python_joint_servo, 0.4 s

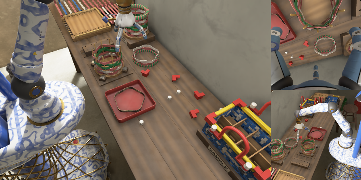R joints -20 25 -7 87 3 69 -25, 527 126 191, -1 0 -100, 79 61 -1, 142, tips 0 -96 138, 82 48 138, -83 48 138. Torso joints 476. Base. Camera 195 -593 757, 29 56 -77, 88 -48 -1
arm.servo_j([-0.348, 0.430, -0.118, 1.519, 0.052, 1.210, -0.434])
arm.gripper.move(0.142)
arm.move_thumb(0.000, -0.096, 0.138)
arm.move_index(0.082, 0.048, 0.138)
arm.move_middle(-0.083, 0.048, 0.138)
torso.move(0.476)
base.move(0.000, 0.000, 0.000)

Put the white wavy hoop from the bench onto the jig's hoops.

arm.servo_j([-0.321, 0.737, -0.156, 1.021, 0.102, 1.389, -0.205])
arm.move_index(0.083, 0.048, 0.138)
